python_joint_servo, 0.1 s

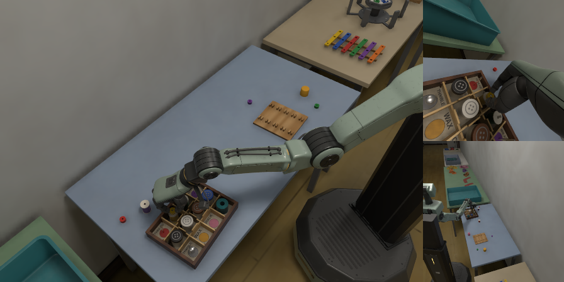R joints 12 46 58 -11 -68 14, 845 -177 74, 0 -4 -100, 90 -43 2, 5, tips 20 38 149, 22 71 151, 8 54 76, -13 52 67. Torso joints 615. Base. Camera 916 355 1025, -25 -59 -77, -90 43 -4
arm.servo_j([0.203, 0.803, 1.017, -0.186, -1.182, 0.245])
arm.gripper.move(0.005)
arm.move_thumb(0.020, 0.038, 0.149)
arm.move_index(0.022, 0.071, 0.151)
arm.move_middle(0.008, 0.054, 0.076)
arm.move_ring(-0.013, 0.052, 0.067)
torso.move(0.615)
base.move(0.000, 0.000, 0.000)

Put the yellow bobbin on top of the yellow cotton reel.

arm.servo_j([0.203, 0.804, 1.007, -0.190, -1.176, 0.246])
arm.gripper.move(0.000)
arm.move_thumb(0.021, 0.050, 0.146)
arm.move_index(0.024, 0.058, 0.147)
